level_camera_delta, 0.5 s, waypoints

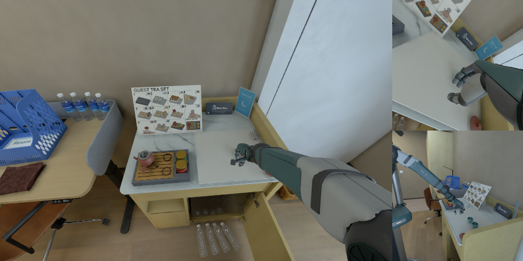R 210 599 400, 2 100 0, 4 0 100, 26, tips 15 27 124, 24 67 125, 6 67 125. Base. Head 60 45. Camera 695, 0 70 71, 100 0 0

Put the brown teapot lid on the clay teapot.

R675525489500533499501t500500500i500500500m500500500 B500500500 E499500
